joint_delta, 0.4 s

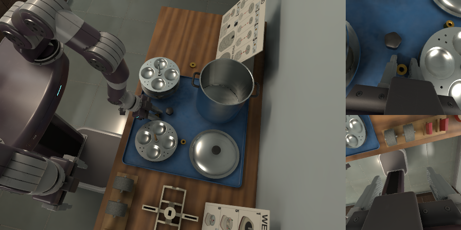R joints 2 1 14 127 0 38 -2, 333 -196 341, 0 0 -100, 0 -100 0, 94. L joints -9 55 53 86 13 -57 5, 444 172 24, 67 8 -74, 12 -99 0, 28. Torso joints 829. Base. Camera 606 -194 971, -10 37 -92, 97 24 0

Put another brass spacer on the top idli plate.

R500501500499500500500500 L500502499498500502499472 B500500500
